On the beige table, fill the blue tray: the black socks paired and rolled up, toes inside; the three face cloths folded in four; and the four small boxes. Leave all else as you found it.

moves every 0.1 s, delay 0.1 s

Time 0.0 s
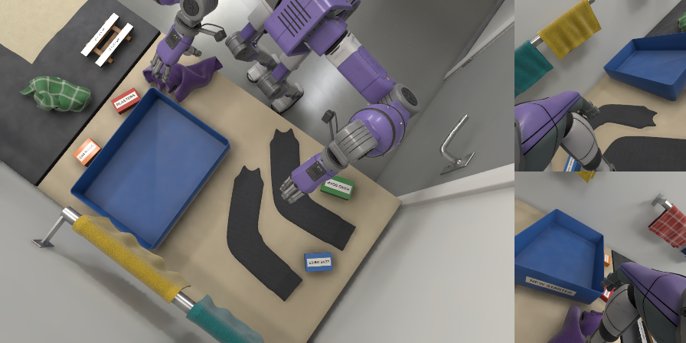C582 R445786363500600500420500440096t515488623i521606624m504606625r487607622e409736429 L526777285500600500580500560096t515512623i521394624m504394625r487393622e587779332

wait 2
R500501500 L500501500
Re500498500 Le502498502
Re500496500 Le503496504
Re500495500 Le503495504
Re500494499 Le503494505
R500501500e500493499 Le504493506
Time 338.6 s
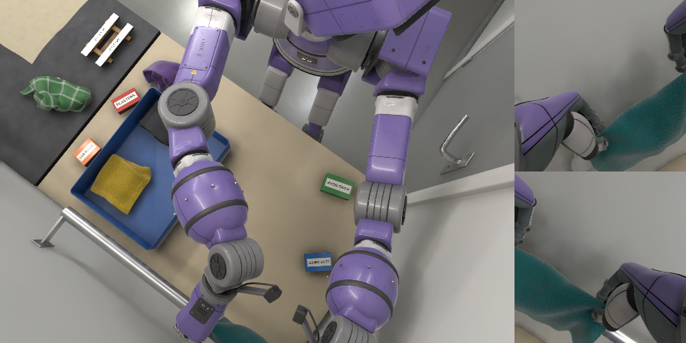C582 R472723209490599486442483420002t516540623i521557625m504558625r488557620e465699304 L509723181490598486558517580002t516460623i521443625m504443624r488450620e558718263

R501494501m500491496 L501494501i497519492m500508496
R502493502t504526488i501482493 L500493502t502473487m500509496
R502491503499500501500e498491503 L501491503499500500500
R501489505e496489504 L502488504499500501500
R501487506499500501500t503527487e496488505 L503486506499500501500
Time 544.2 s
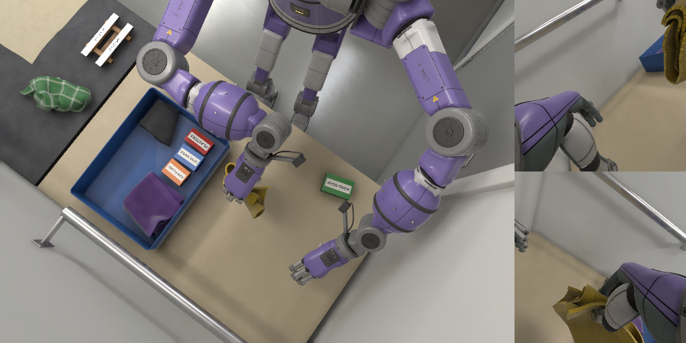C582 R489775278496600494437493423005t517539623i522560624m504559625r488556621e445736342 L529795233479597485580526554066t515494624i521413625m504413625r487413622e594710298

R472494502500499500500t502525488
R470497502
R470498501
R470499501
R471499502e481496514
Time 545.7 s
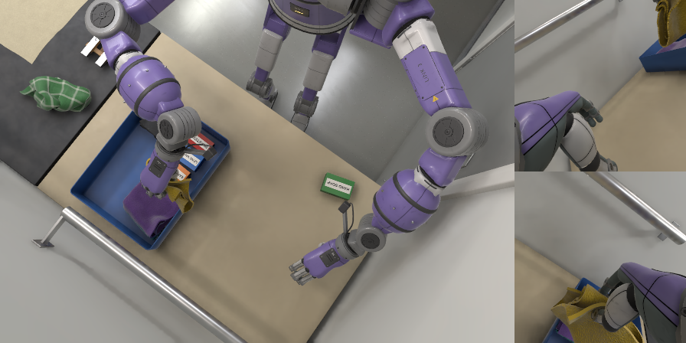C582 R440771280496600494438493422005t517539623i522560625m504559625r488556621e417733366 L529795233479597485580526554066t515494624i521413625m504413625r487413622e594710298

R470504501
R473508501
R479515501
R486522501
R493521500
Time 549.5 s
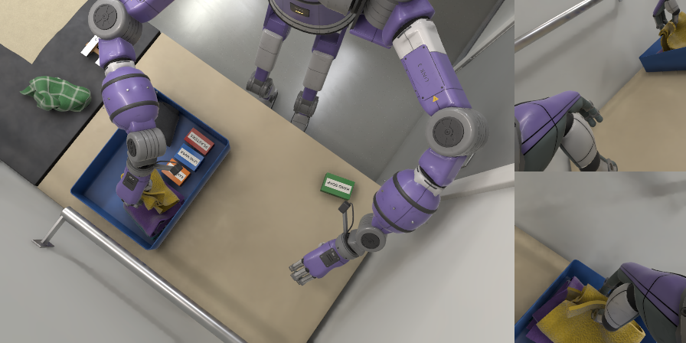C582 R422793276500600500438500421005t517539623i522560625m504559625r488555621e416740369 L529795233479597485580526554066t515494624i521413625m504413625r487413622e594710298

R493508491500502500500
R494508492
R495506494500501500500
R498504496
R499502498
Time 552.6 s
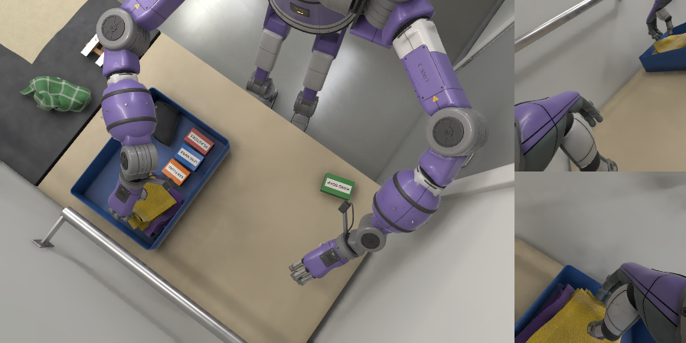C582 R417795270500600500436500423037t515521625i521573625m504573625r488573622e421740363 L529795233479597485580526554066t515494624i521413625m504413625r487413622e594710298

R496498495494500505500t500495500i500505500m500505500r500505500
R496497495493501505500t500498500i500501500m500502500r500502500
R497496495493501506500t500494500i500505500m500506500r500506500e497499503
R498494496493500506500t500498500i500501500m500502500r500502500
R498490498493499506500t501494500i500507500m500506500r500506500
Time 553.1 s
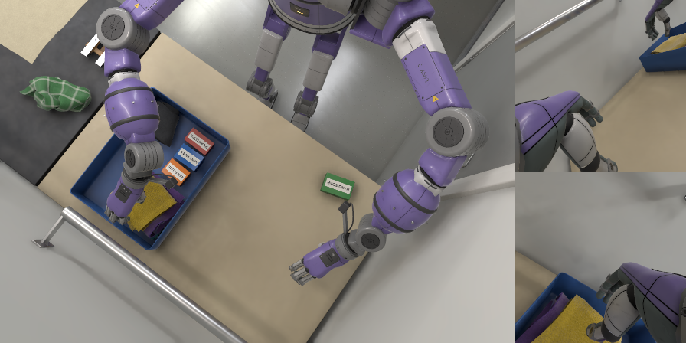C582 R415794267491599489436486424044t514517625i521576625m504577626r488577622e420741365 L529795233479597485580526554066t515494624i521413625m504413625r487413622e594710298

R500489500495498504500
R501492501497498502500r500504500
Rt500498500
hold
hold
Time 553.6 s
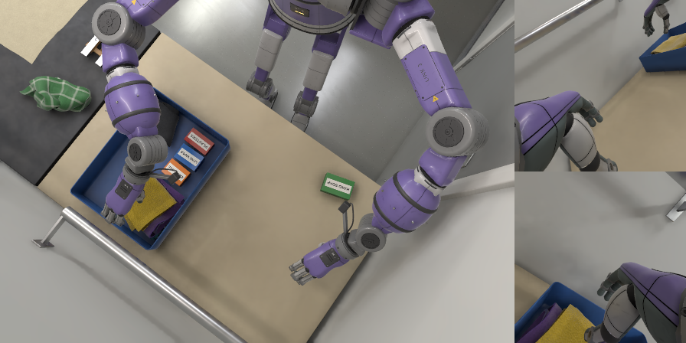C582 R414790266485597481439476425056t515511625i521583625m504582626r488583622e418741367 L529795233479597485580526554066t515494624i521413625m504413625r487413622e594710298

hold
hold
R506495504501496500500t500498500i500502500m500502500r500502500
R513489507502492499500t500493500i500506500m500507500r500506500
R518483510503489498500i500506500r500506500
R523482512504486498500t500498500i500502500m500502500r500502500
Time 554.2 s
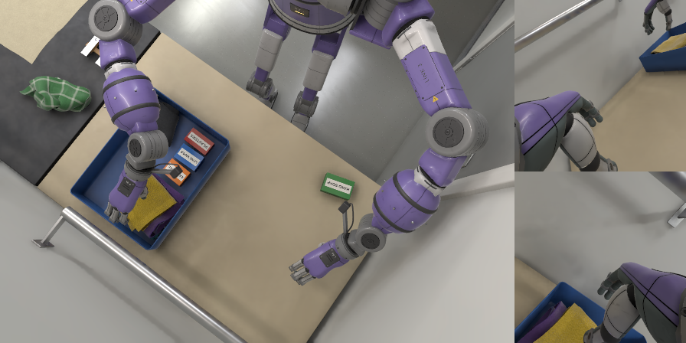C582 R418787268487598482445478420064t515507625i521587625m504586626r488587622e416740369 L529795233479597485580526554066t515494624i521413625m504413625r487413622e594710298

R527485512504484498500t500496500i500504500m500504500r500505500
R530489511504483498500t500491500i500509500m500509500r500509500
R531494509503484499500t500489500i500510500m500511500r500511500e496493505
R534498508502484500500i500507500e498494502
R535500508502484500500i500503500
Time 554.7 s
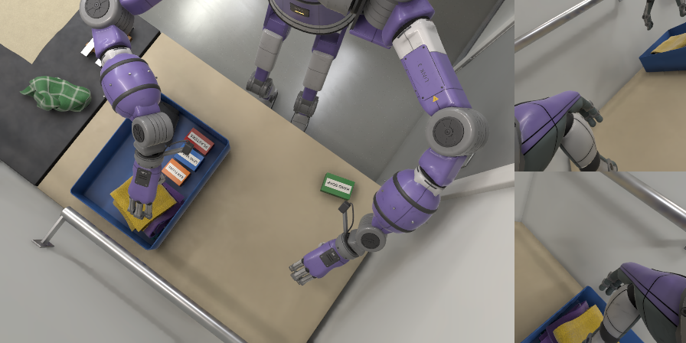C582 R434781274494599485471484406087t515496625i521597626m503597626r488598622e413735373 L529795233479597485580526554066t515494624i521413625m504413625r487413622e594710298

R535500507503484500500
R535500507503484500500
R536500507502484500500
R535500507502484500500
R535500507503484499500
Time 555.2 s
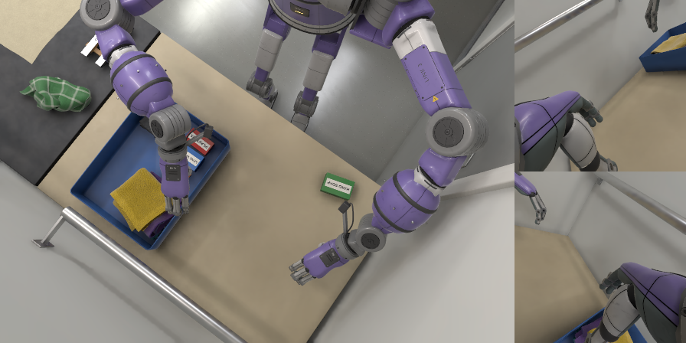C582 R451781278497599488497488401090t515494625i521599626m503599626r488600622e413734372 L529795233479597485580526554066t515494624i521413625m504413625r487413622e594710298

R535500507503484499500
R535500507502484500500e505496490
R536500507502483500500
R534500507503484500500
R535500507502484500500
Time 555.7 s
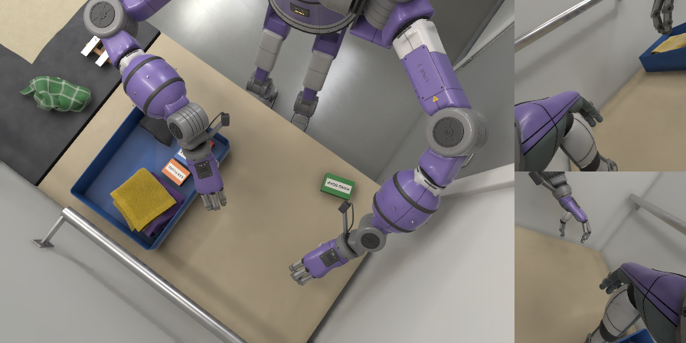C582 R472781282500600492530493405090t515494625i521599626m503599626r488600622e416733367 L529795233479597485580526554066t515494624i521413625m504413625r487413622e594710298

R536501507502484500500t500497500i500504500m501504500r500504500
R537503506502484500500t500494499i500506499m501507500r500506500
R540504505502484500500i500506499r500506500
R540507504502485500500e518501481
R542509504502485500500e521502480
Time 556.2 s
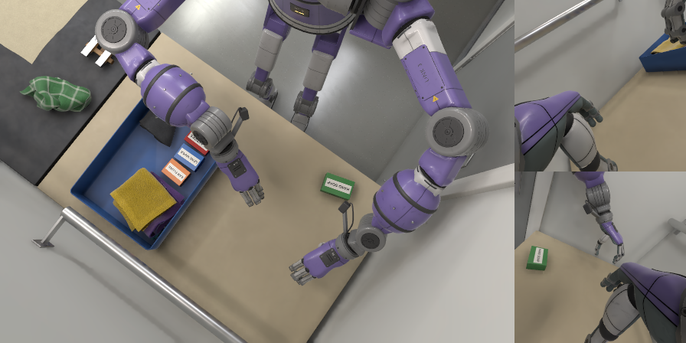C582 R493782286502600497557496418096t515489623i521605624m504606626r487606622e422734359 L529795233479597485580526554066t515494624i521413625m504413625r487413622e594710298

R542511503501486501500t500499500e523504480
R542513502500487501500e524507480
R542512502500488500500e526507481
R542512503501487500500
R541511502500487501500
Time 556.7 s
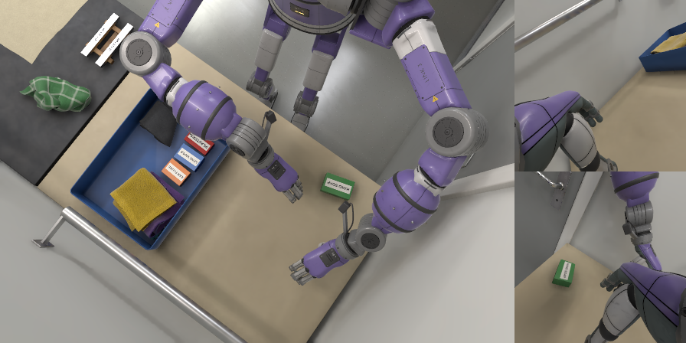C582 R513788287501600499575498433096t515488623i521604625m504606626r487607622e435736348 L529795233479597486580526554066t515494624i521413625m504413625r487413622e594710298

R542512502500487500500
R542512501500487500500
R541514501500488500500
R540516500500489501500
R538519499500491501500
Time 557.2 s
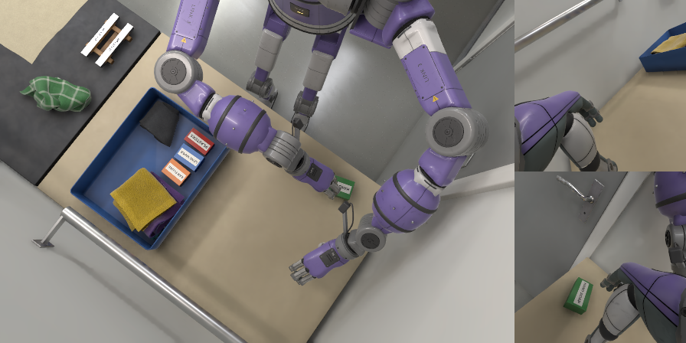C582 R538795288500600500589500455096t515488623i521604625m504606626r487607622e453741340 L529795233479597485580526554066t515494624i521413625m504413625r487413622e594710298

R538522497500493500500
R534523496500495499500e537510496
R525519496500496500500
R516512497499498500500
R508506499
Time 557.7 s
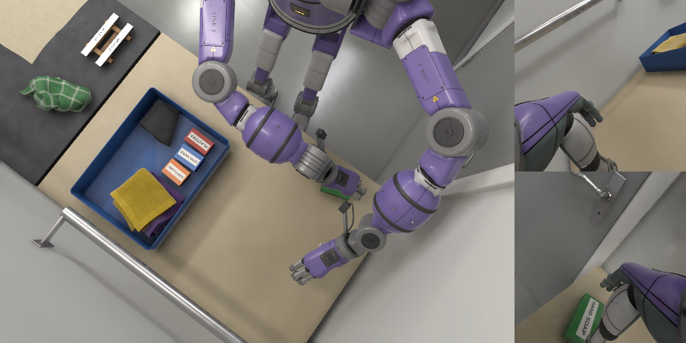C582 R555806286500600500594501465096t515488623i521604625m504606626r487607622e473746337 L529795233479597485580526554066t515494624i521413625m504413625r487413622e594710298

R502502500
R500500500500500500500
R500500500
hold
R500501500
R500505500
R500511499
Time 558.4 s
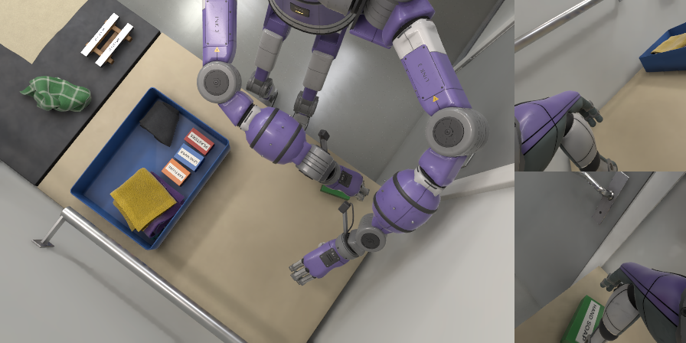C582 R557807286500600500594500466096t515488623i521604625m504606626r487607622e476747337 L529795233479597485580526554066t515494624i521413625m504413625r487413622e594710298

R499516498
R500519499
R500520499
R500520499
R500516499
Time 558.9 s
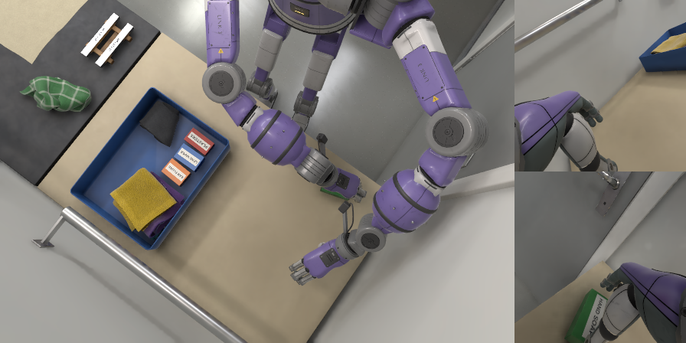C582 R556816286500600500594500466096t515488623i521604625m504606626r487607622e478752339 L529795233479597485580526554066t515494624i521413625m504413625r487413622e594710298

R500510499
hold
R500501500
Rt500504502i500497501m500498500r500497500
Rt500506502i500495501m500495500r500495500
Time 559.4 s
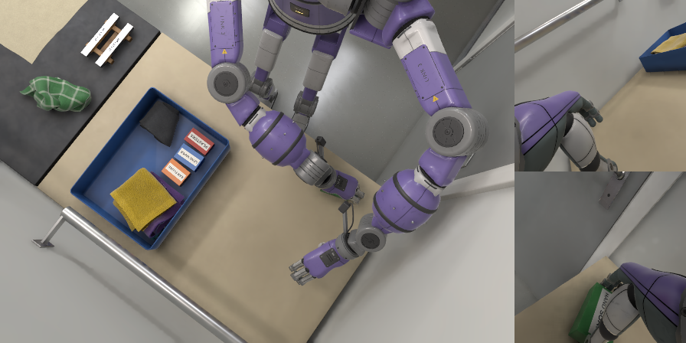C582 R556820285500600500594500466096t515488623i521604625m504606626r487607622e481754340 L529795233479597485580526554066t515494624i521413625m504413625r487413622e594710298

Rt500506501
Rt500505501i500498500m500496500r500495500
Rt500501501i500505499m500496500r500495500
Rm500496500r500495500
Rm500496500r500495500
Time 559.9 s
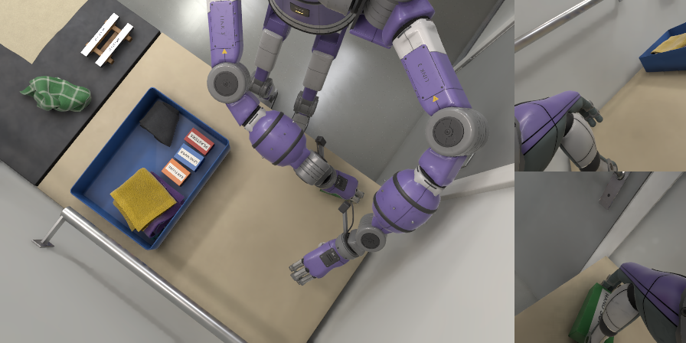C582 R556820285500600500594500466094t515491624i521600626m504599626r488598622e481754340 L529795233479597485580526554066t515494624i521413625m504413625r487413622e594710298

Rm500496500r500495500
Rm500495500r500495500
Rm500495500r500495500
Rm499495500r500501500
Rm499500500r500501500
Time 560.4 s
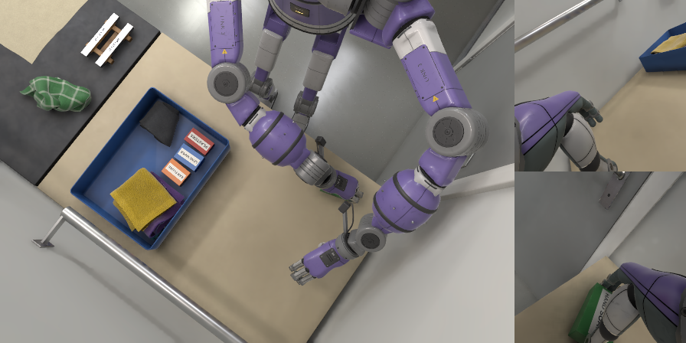C582 R556821285500600500594500466091t515491624i521602626m504593626r487592622e481754340 L529795233479597485580526554066t515494624i521413625m504413625r487413622e594710298

Rt500506502i500499500
Rt500511503i500497501m500499500r500499500
Rt500510502m501497500
hold
Rt499506501m501496499r500498500
Rm500496500
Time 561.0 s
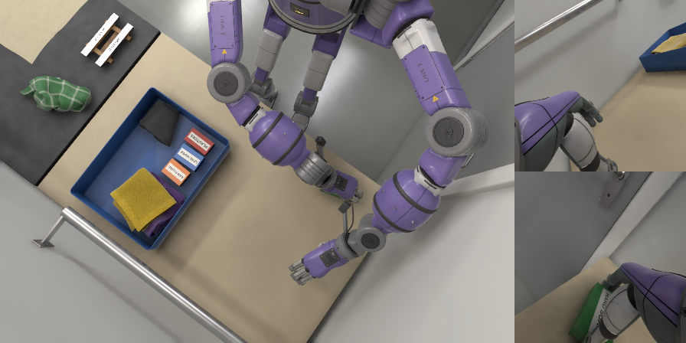C582 R556820285500600500594500466086t516496625i521600626m504594626r487594622e481754340 L529795233479597485580526554066t515494624i521413625m504413625r487413622e594710298

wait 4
R499497500
R498494501
R497491501
R496489501
R496488501
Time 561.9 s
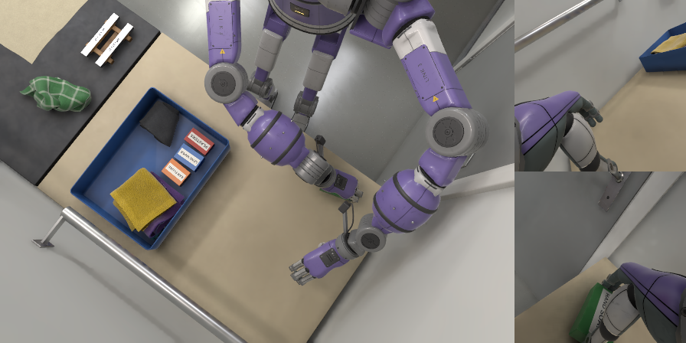C582 R556818286500600500594500466087t515495625i521600626m504594626r487593622e479753340 L529795233479597485580526554066t515494624i521413625m504413625r487413622e594710298

R497487501
R497488501e492491497
R497489501
R497491501
R498494501
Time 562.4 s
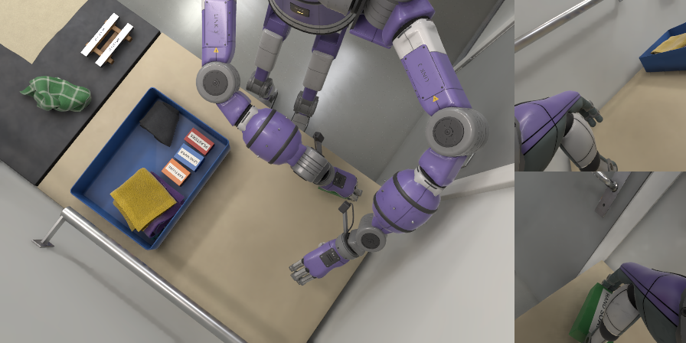C582 R554812286500600500594500466087t515495625i521600626m504594626r487593622e474750338 L529795233479597485580526554066t515494624i521413625m504413625r487413622e594710299

R499497500
hold
hold
R491494502500501500500t498505501i500498501m501495500r500498500
R481487504500502500500
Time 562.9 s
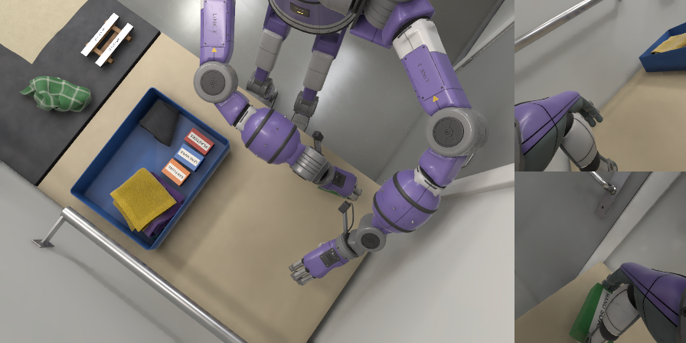C582 R553810287500600500594500466087t515495625i521600626m504594626r487594622e473749338 L529795233479597485580526554066t515494624i521413625m504413625r487413622e594710298

R472481506500503500500
R468479507500504500500
R465478508500505500500
R464478508501504500500e462485508
R464480508501504500500e464486510
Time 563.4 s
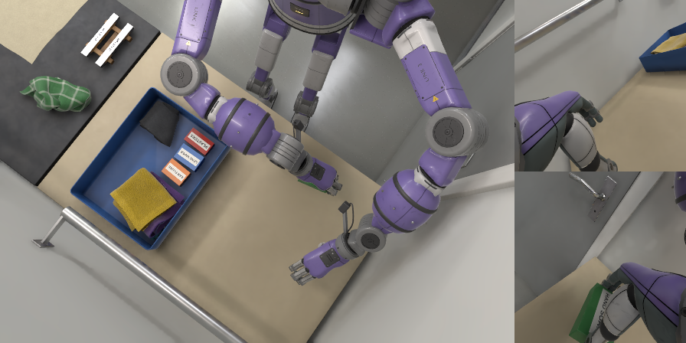C582 R537800290500600499591500459086t514494625i521598626m504593626r487593621e456745340 L529795233479597485580526554066t515494624i521413625m504413625r487413622e594710298

R462483507500504500500t500506501i499501500m500496500e465489513
R461488507500503500500e467492516
R460492507501503500500e468494518
R459494507501503500500t500505501i500498500r500497500e469495520
R458495507501503500500e470495522
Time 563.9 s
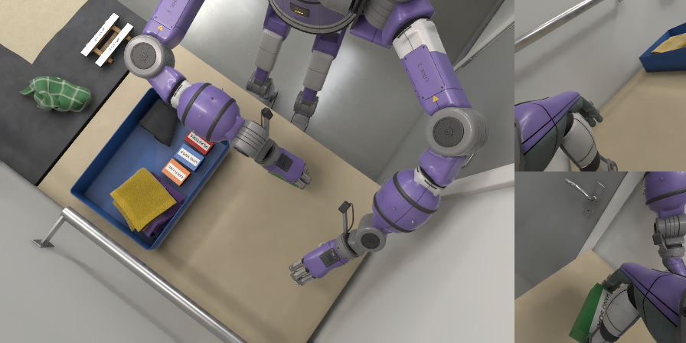C582 R515793294500600500588500453086t515495625i520600626m504593626r487593621e437739348 L529795233479597485580526554066t515494624i521413625m504413625r487413622e594710298

R459494507500503500500
R458494507500504500500t500507502i500501500r500499500
R458495507500504500500
R458495507501503500500
R458496507501502501500
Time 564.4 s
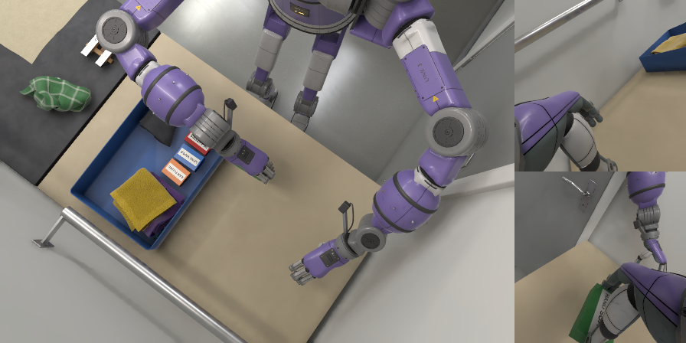C582 R493790298501600499585499447088t515493625i520599626m504593626r487593621e421737361 L529795233479597485580526554066t515494624i521413625m504413625r487413622e594710298

R457497507500502501500e481493526
R459499508500502500500e483494525
R458499508e484496526
R458501509501501500500e487498525
R458500508e489497524
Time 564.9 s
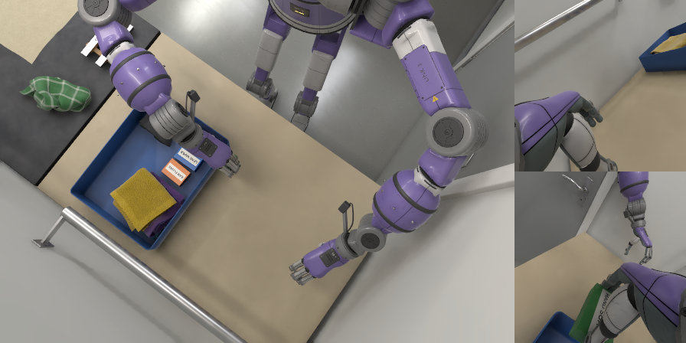C582 R470789302500600500583499445088t515494625i520600626m504593626r487593621e412735375 L529795233479597485580526554066t515494624i521413625m504413625r487413622e594710298

R458500509500501500500e490497523
R459501509500501500500
R458500508500502501500
R458500508
R458500509t499506501i500499500
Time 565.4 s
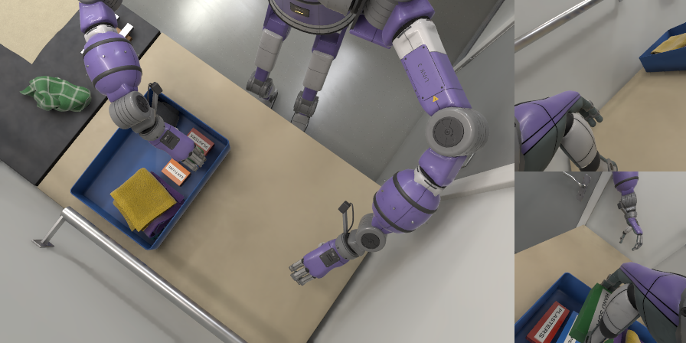C582 R450789306500600499582500443088t515494625i520600626m504593626r487593621e406734388 L529795233479597485580526554066t515494624i521413625m504413625r487413622e594710298

R458501509501501500500
R459501508
R460504508500501500500e497497510
R464514508e499500507
R470522506
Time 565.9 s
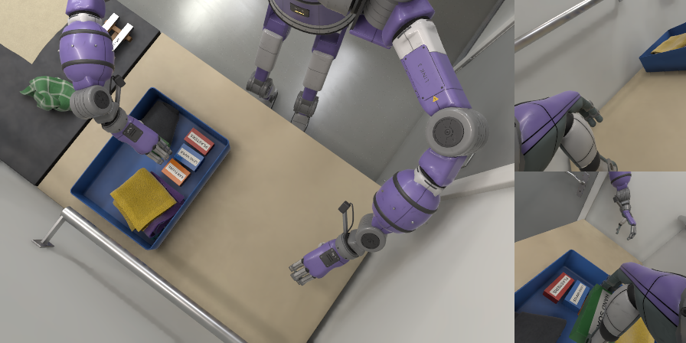C582 R425791311500600500581499441087t515493625i520598627m504592626r487592621e404733395 L529795233479597485580526554066t515494624i521413625m504413625r487413622e594710298

R480523504
R489518502
R496508501
hold
hold
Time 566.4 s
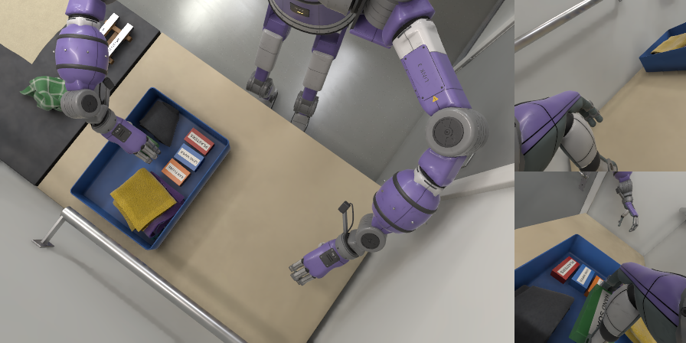C582 R418800313500600500581500442087t515493625i520598627m504592626r487592621e405736395 L529795233479597485580526554066t515494624i521413625m504413625r487413622e594710298

hold
R500505499
R500510499
R501515500
R500517500
R501520500
